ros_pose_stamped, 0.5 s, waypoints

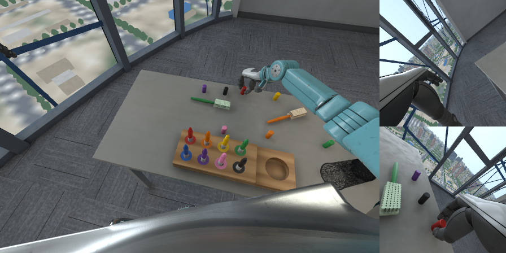R 616 -354 33, 5 1 -100, 96 28 5, 20, tips 15 29 124, 21 63 125, 4 65 125. L 559 410 308, 14 -3 -99, -98 17 -14, 96, tips 15 12 123, 21 -106 124, 4 -106 125. Base. Head -10 60. Camera 127 -12 616, 50 -9 -86, -18 -98 0
right_pose: {position: {x: 0.6160, y: -0.3536, z: 0.0333}, orientation: {x: 0.598, y: 0.801, z: 0.021, w: 0.016}}
right_gripper: {position: 0.0203}
right_thumb: {thumb_x: 0.0154, thumb_y: 0.0287, thumb_z: 0.1240}
right_index: {index_x: 0.0210, index_y: 0.0632, index_z: 0.1253}
right_middle: {middle_x: 0.0045, middle_y: 0.0648, middle_z: 0.1251}
left_pose: {position: {x: 0.5595, y: 0.4101, z: 0.3080}, orientation: {x: -0.642, y: 0.764, z: -0.055, w: 0.044}}
left_gripper: {position: 0.0960}
left_thumb: {thumb_x: 0.0152, thumb_y: 0.0120, thumb_z: 0.1231}
left_index: {index_x: 0.0212, index_y: -0.1057, index_z: 0.1242}
left_middle: {middle_x: 0.0041, middle_y: -0.1062, middle_z: 0.1253}
base: {forward: 0.0000, left: 0.0000, turn_left: 0.000}
head: {pan: -0.181, tilt: 1.040}

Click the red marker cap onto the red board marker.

right_pose: {position: {x: 0.6152, y: -0.3524, z: 0.0398}, orientation: {x: 0.596, y: 0.802, z: 0.021, w: 0.016}}
right_gripper: {position: 0.0000}
right_thumb: {thumb_x: 0.0155, thumb_y: 0.0349, thumb_z: 0.1231}
right_index: {index_x: 0.0210, index_y: 0.0573, index_z: 0.1243}
right_middle: {middle_x: 0.0044, middle_y: 0.0609, middle_z: 0.1251}
left_pose: {position: {x: 0.5592, y: 0.4102, z: 0.3079}, orientation: {x: -0.642, y: 0.764, z: -0.055, w: 0.044}}
base: {forward: 0.0001, left: 0.0000, turn_left: 0.000}
